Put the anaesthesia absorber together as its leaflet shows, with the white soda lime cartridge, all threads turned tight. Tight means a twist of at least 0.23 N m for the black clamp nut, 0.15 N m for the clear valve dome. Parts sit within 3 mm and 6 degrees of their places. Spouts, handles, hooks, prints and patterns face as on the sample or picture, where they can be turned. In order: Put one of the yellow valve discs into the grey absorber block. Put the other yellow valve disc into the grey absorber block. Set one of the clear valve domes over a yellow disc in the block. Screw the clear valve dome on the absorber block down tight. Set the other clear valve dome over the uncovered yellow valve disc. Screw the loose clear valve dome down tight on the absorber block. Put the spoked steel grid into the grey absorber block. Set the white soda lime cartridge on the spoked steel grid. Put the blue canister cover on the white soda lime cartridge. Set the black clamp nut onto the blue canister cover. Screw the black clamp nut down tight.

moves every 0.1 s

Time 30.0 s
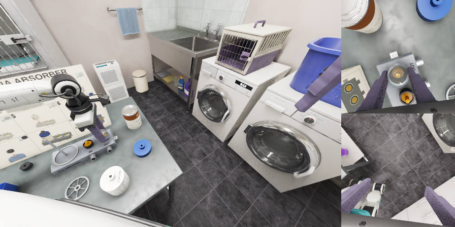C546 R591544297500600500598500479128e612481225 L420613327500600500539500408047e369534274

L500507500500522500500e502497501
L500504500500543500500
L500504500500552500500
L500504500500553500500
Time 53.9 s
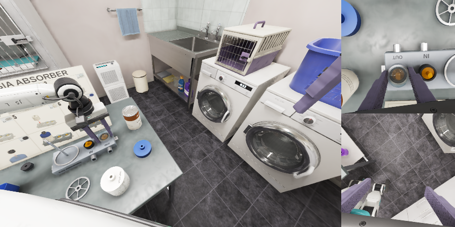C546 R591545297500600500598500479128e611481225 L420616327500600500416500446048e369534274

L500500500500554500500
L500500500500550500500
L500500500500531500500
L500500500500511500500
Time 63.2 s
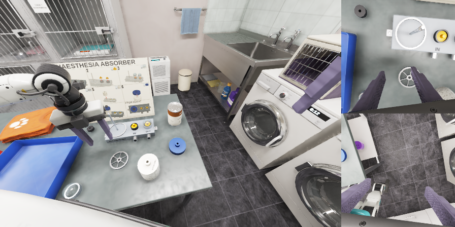C546 R591546298500600500598500479128e611481222 L428601314500600499591500541061e369533274

B500500575
B500500573
B500500568
B500500562
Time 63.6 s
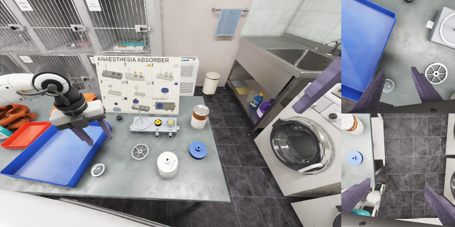C546 R591546298500600500598500479128e611481223 L428601314500600500591500541061e369533274

B500500555
B500500547
B500500537
B500500526
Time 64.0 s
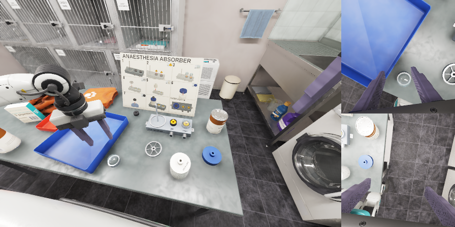C546 R591545298500600500598500479128e611481224 L429601314500600500591500541061e368533272

R501500499 L501500500 B500500515
L501500501500501500500
hold
R501500500 L501500500500500500500
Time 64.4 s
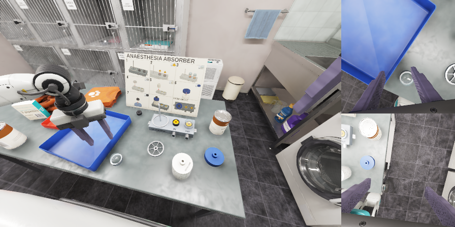C546 R591545297500600500598500479128e611481225 L429601315500600500592500540061e368533271

hold
L500500500
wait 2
L505500495500493500511
L510501490500484500500
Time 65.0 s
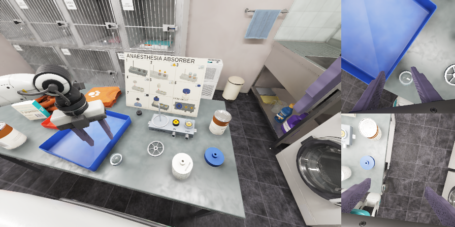C546 R591545297500600500598500479128e612481225 L430601314500600500590500544061e368533271

L513505487500475500500
L515511485500469500500
L515515485500466500500
L514516486500467500500
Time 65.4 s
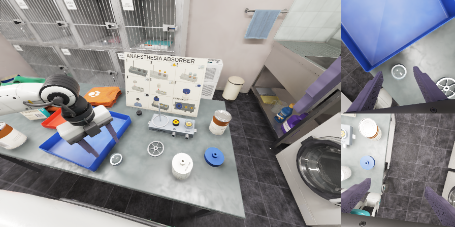C546 R591545297500600500598500479128e611481225 L436605307500600500562500578072e369534274

L510514490500476500500
L506511494500485499500
L503507497500492499500
L501504498500496500500
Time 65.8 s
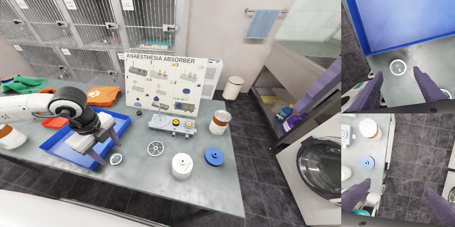C546 R591545297500600500598500479128e611481225 L439610304500600500540500592072e370535275

hold
hold
L500500500
hold
Re498506500 L500502500e500507499
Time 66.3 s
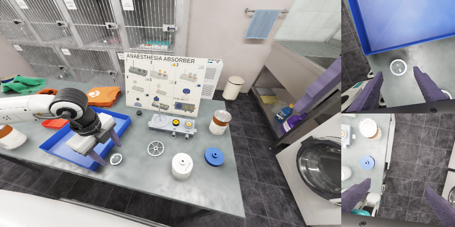C546 R591545297500600500598500479128e611481225 L439610304500600500538500593072e370535276

L500509501
L500517501
L500523500
L500526500
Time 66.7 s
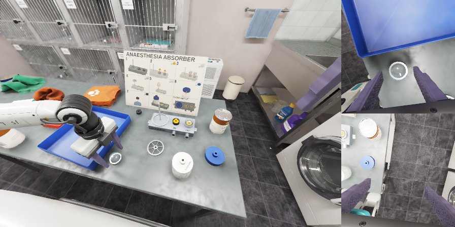C546 R591543297500600500598500479128e611481225 L439617304500600500538500593072e370537276

L500522500
L500517500
L501509500
L500503500
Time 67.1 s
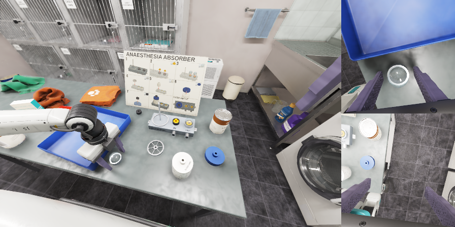C546 R591543297500600500598500479128e611481225 L439623304500600500538500593072e371539278

hold
L500500500500500500469
hold
hold
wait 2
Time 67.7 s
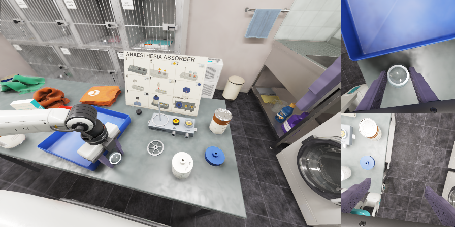C546 R591543297500600500598500479128e611481225 L439623304500600500538500592047e371539278

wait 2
L500499500500500500494
hold
L500500500
hold
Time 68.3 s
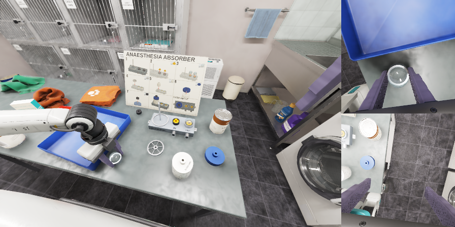C546 R591543297500600500598500479128e611481225 L439623304500600500538500592047e371539278

L500498500
L500487500500499500500
L503476502500495500500
L515474511500479500500
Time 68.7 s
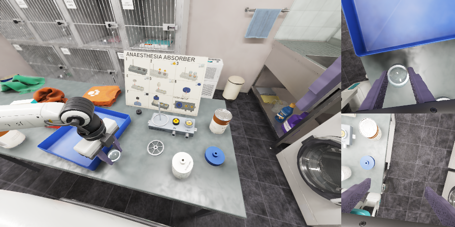C546 R591543297500600500598500479128e611481225 L440618304500600500535500594047e371538277

L528478520500463500500e520493533
L532483522500456500500e526493537
L531488522500455500500e526495532
L529491520500454500500e525497528
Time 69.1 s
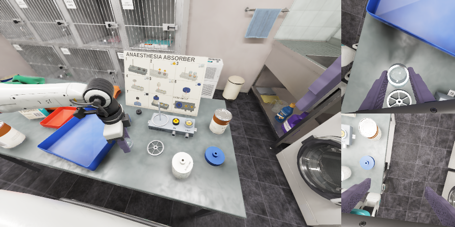C546 R591544297500600500598500479128e611481225 L453610314500600499473500596047e381535292

L528492519501453499500e523497523
L527493519501454499500e525497521
L526494518501454500500
L525494518501454500500
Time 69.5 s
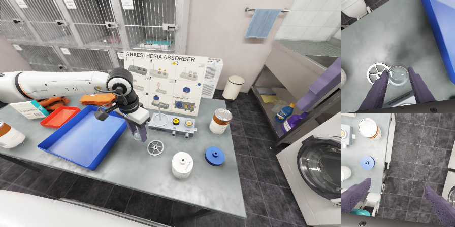C546 R591543297500600500598500479128e611481225 L466606323500600500412500548047e393534302

L525495517500454500500
L525495517500454499500
L525495517501454499500e524496513
L525496518501454500500e527494513
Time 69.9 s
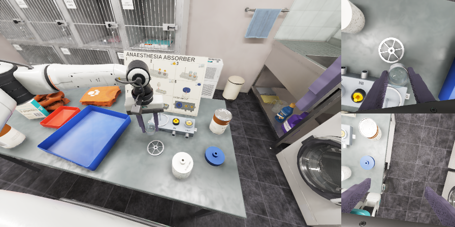C546 R591543297500600500598500479128e611481225 L478604331500600500402500479047e404533309

L525496518500454500500
L526496518500454500500
L527496519501454500500
L528497520501454500500
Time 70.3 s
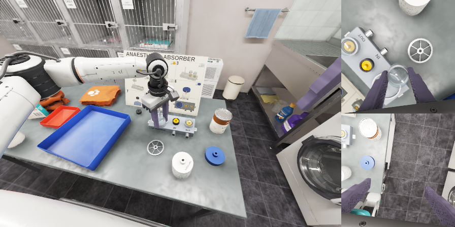C546 R591543298500600500598500479128e611481225 L489602339499600500440499420047e417532314

L530498521501454499500
L533500523501454499500
L533502523501457500500
L524506517500470500500
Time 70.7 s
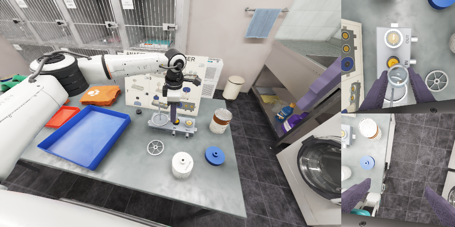C546 R591543297500600500598500479128e611481225 L502602348500600500496500400047e434532317

L513511509501483499500
L505509504501492499500
L502505502500496500500
L502502501
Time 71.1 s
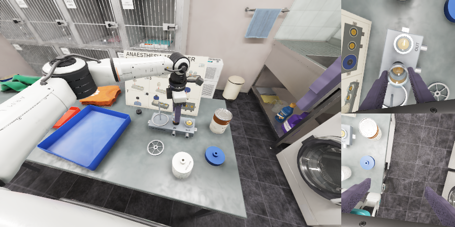C546 R591543297500600500598500479128e611481225 L506605350500600500514500401047e438534317

hold
hold
hold
L499506500501502500500
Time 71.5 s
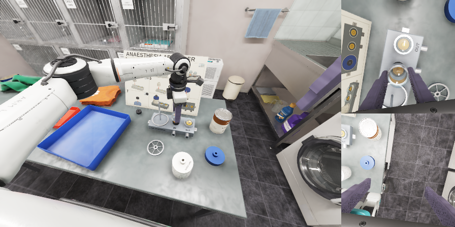C546 R591543297500600500598500479128e611481225 L506606351500600500513500401047e439534317

L500513500501504500500
L500513500500503500500
L500509500
L500505500
